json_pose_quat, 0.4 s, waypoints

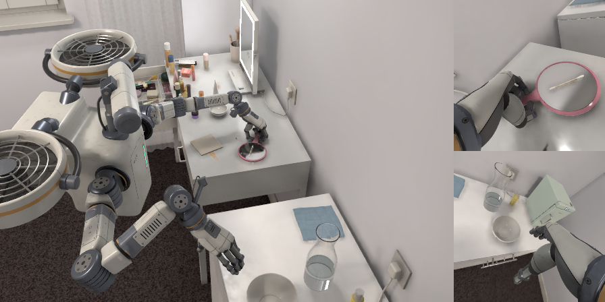R 406 -299 258, -1 0 -100, 97 -26 -1, 96, tips 15 -12 123, 21 106 124, 4 106 125, -13 107 122, -28 104 102. L 436 505 -2, 2 -18 -98, -100 5 -3, 5, tips 18 -32 106, 18 -60 108, 7 -45 63, -10 -33 72, -22 -41 51. Camera 539 -1013 1258, -12 75 -65, 99 14 -1
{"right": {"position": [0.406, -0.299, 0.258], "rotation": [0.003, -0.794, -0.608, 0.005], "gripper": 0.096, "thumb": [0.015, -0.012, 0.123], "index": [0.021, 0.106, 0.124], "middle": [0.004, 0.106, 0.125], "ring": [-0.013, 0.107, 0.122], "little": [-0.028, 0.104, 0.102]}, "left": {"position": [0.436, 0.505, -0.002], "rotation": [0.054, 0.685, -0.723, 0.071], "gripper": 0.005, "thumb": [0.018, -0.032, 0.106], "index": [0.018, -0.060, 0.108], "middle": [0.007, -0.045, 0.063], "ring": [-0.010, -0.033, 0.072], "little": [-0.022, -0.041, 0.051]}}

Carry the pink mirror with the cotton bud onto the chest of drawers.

{"left": {"position": [0.436, 0.504, 0.000], "rotation": [0.074, 0.684, -0.720, 0.090], "gripper": 0.000, "thumb": [0.020, -0.050, 0.096], "index": [0.022, -0.041, 0.096], "middle": [0.007, -0.045, 0.064], "ring": [-0.010, -0.033, 0.071]}}
